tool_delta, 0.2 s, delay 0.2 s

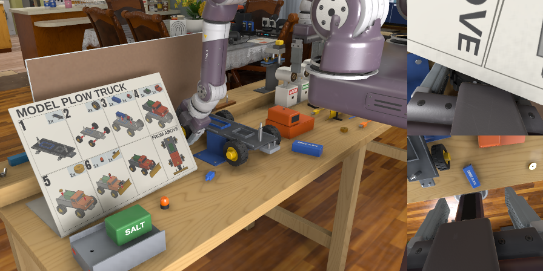R 302 261 1101, 0 100 0, 72 0 69, 94. L -73 461 1079, -41 77 50, -53 -64 55, 75. Base. Camera 1329, -1 40 91, 100 2 0

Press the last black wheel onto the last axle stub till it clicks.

R500500500500500500500 L499495506500500500490 B500500500
